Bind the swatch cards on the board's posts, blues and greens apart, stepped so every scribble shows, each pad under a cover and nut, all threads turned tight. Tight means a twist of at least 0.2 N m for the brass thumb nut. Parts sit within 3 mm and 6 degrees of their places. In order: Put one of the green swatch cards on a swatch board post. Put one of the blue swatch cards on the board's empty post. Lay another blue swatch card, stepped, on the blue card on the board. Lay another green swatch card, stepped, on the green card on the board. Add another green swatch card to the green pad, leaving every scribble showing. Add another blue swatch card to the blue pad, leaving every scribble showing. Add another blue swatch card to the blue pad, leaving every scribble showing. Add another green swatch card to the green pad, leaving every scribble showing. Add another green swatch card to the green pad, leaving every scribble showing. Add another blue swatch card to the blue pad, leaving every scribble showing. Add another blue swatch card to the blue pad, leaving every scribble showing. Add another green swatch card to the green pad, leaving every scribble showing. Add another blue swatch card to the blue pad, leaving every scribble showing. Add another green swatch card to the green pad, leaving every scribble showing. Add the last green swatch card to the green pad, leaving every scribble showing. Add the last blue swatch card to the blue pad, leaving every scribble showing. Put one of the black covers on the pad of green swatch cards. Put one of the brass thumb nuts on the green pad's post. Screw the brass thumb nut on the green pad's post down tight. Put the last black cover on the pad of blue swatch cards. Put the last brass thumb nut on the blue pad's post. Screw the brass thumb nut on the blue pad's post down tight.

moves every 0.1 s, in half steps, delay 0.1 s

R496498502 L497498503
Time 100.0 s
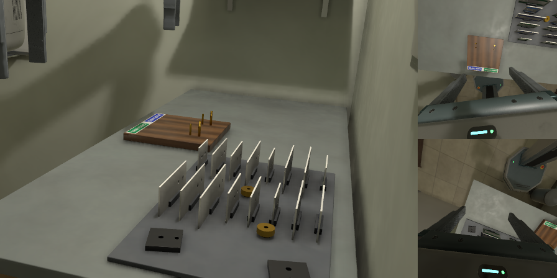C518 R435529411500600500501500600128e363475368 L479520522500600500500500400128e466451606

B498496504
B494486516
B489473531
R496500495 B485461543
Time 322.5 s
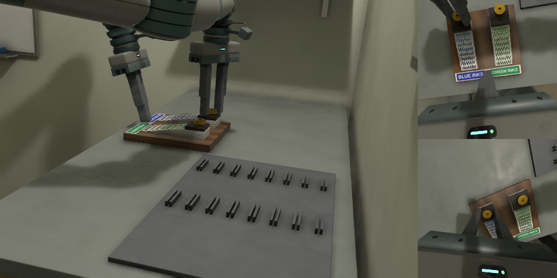C518 R505572534500600500435500424038e480505452 L465579532529595492474500403000e423481612

R497498499500362500500
R497498499500362500500
R500498500500362500500
R500498500500362500500
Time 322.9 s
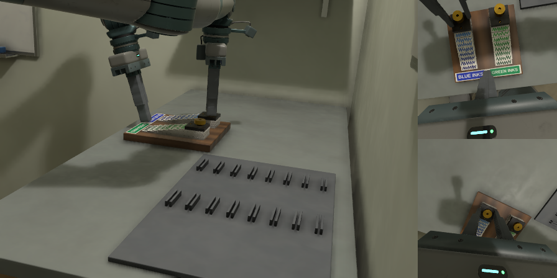C518 R505572534500600500513500401038e480503452 L465579532529595492474500403000e423481612

R498498501501362502500
R497498499501362502500
R497498499500362500500
R499498498502362499500
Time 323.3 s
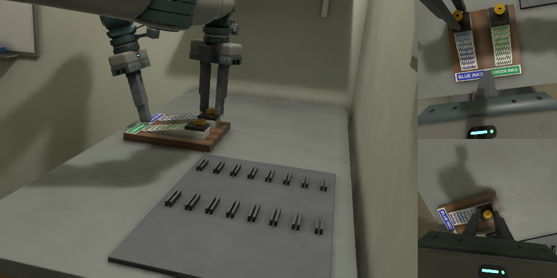C518 R505572534499600500583500444038e481502452 L465579532529595492474500403000e423481612

R497498499502362499500
R499498498500362500500
R497498499500362500500
R498498501500362500500
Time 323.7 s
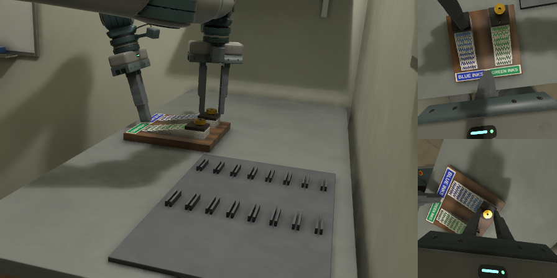C518 R505572533500600500597500526038e481501452 L465579532529595492474500403000e423481612

R498498501500362500500
R497498499500362500500
R497498499500362500500
R497498499500362500500
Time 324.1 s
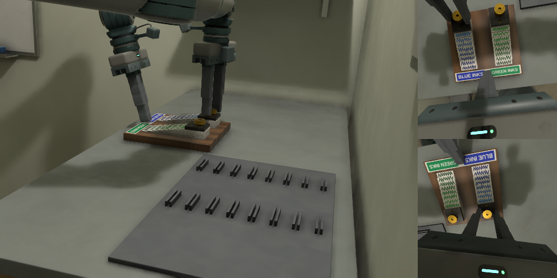C518 R505572534500600500545500589038e481499452 L465579532529595492474500403000e423481612

R499498498500360500500
R499498498500360500500
R499498498500368500500
R498498501500438500500
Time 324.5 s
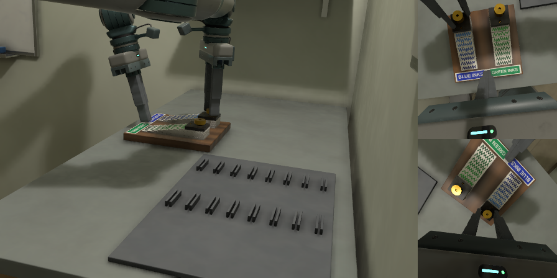C518 R505572533500600500462500593038e481499452 L465579532529595492474500403000e423481612

R498498501500530500475
R498498501500600500500
R497498499500628500500
R497498499500636500500
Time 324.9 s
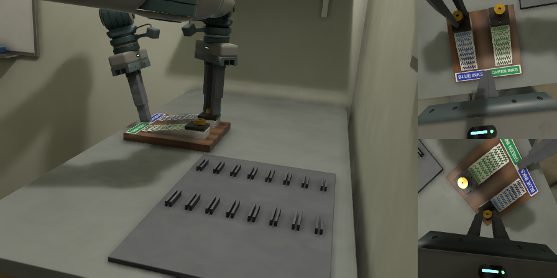C518 R505572534500600500459500591024e481499452 L465579532529595492474500403000e423481612

R497498499500638500500
R497498499500638500500
R497498499500638500500
R497498499500638500500
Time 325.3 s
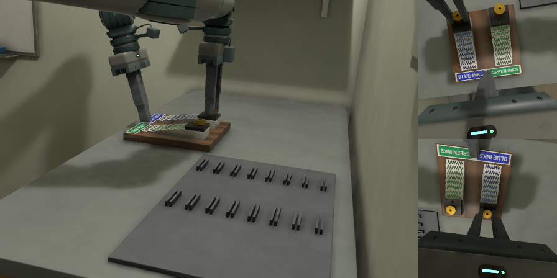C518 R505572534500600500540500592024e481500452 L465579532529595492474500403000e423481612

R497498499500638500500
R497498499498638501500
R497498499498638501500
R497498499500638500500
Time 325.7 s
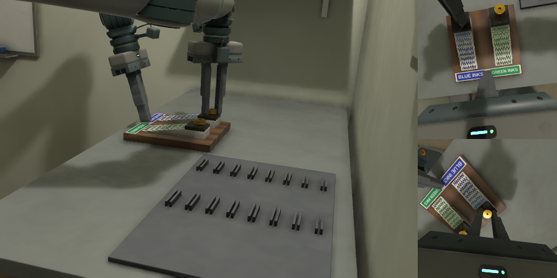C518 R505572534500600500595500531024e481501452 L465579532529595492474500403000e423481612

R497498499500638500500
R497498499500636500500
R497498499500636500500
R497498499500638500500
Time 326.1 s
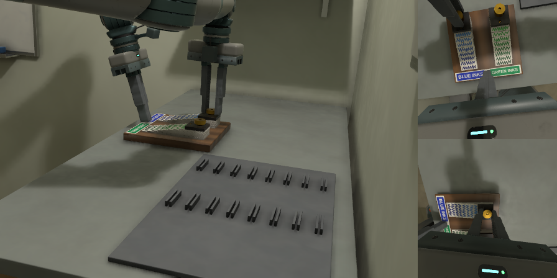C518 R505572534500600500586500450024e481502452 L465579532529595492474500403000e423481612

R497498499500638500500
R497498499500638500500
R497498499500638500500
R497498499500638500500
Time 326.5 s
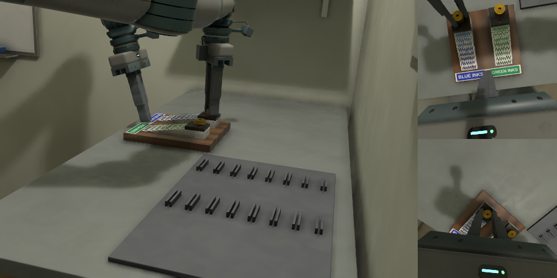C518 R505572534500600500520500402024e480504452 L465579532529595492474500403000e423481612

R497498499500638500500
R497498499500638500500e499506507
R497498499500638500500
R497498499500636500500
